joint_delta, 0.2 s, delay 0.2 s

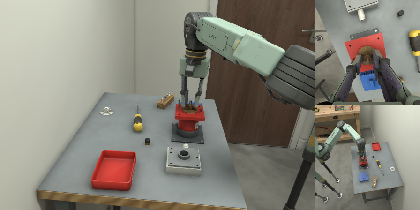R joints -43 109 75 116 66 95 -143, 609 -138 127, 0 0 -100, 91 -41 0, 25. Torso joints 584. Base. Camera 804 616 473, -10 -90 -43, -99 9 4

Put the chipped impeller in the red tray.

R500498502500502499506475 B500500500
